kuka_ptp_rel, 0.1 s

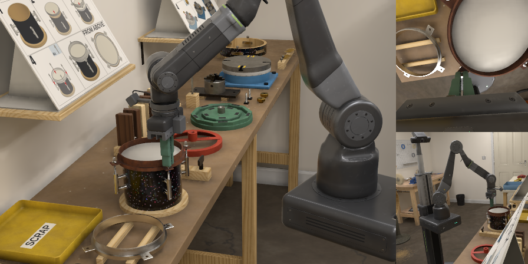R joints -48 31 98 0 51 30, 395 275 994, 0 0 -100, 31 -95 0, 4. Torso joints 509. Base. Camera -594 1350 1618, 60 -72 -36, -78 -63 -3

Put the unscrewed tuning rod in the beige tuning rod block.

PTP_REL {A1 0.00, A2 0.00, A3 -0.01, A4 -0.03, A5 0.04, A6 -10.78}
GRIP(0.3)
